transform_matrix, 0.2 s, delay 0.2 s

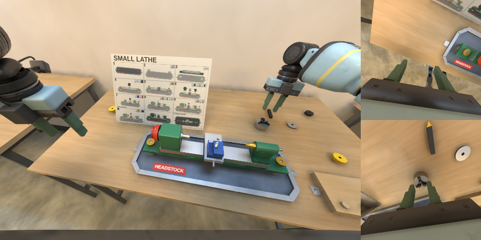R 605 -394 92, -23 10 -97, -35 -94 -2, 31. L 397 297 192, 1 0 -100, 1 -100 0, 69. Base. Head 0 46. Camera 198 -1 442, 69 0 -72, 0 -100 0
right matrix: 0.910 -0.345 -0.229 0.605 -0.331 -0.938 0.100 -0.394 -0.249 -0.015 -0.968 0.092; gripper: 0.031
left matrix: 1.000 0.007 0.012 0.397 0.007 -1.000 0.001 0.297 0.012 -0.001 -1.000 0.192; gripper: 0.069
base: 0.000 0.000 0.000
head: 0.000 0.809

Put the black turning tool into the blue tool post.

right matrix: 0.910 -0.345 -0.229 0.605 -0.331 -0.939 0.099 -0.393 -0.249 -0.014 -0.968 0.093
left matrix: 1.000 0.007 0.011 0.397 0.007 -1.000 0.000 0.298 0.012 0.000 -1.000 0.192
base: 0.008 -0.051 0.023
